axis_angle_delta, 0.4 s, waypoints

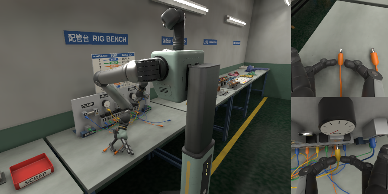R 569 -148 162, 46 -13 -88, -2 -99 14, 7, tips 0 -16 130, 23 102 130, 0 9 131, -23 103 128. L 278 321 6, -31 60 -74, 93 34 -12, 17, tips 0 20 129, 23 -103 129, 0 -14 130, -23 -102 130. Base. Camera -458 797 637, 67 -68 -29, -72 -70 -2

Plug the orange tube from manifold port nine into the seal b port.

right position: 0.0 0.0 0.0; gripper: 0.0; thumb: 0.0 1.6 -1.0; index: 0.0 0.2 -0.1; middle: 0.0 -2.3 -1.7; ring: 0.0 0.0 0.0
left position: 0.0 0.0 -0.1; gripper: 0.0; thumb: 0.0 -0.6 0.0; index: 0.0 0.0 0.0; middle: 0.0 0.8 0.0; ring: 0.0 0.0 0.0
base: 0.0 0.0 0.0
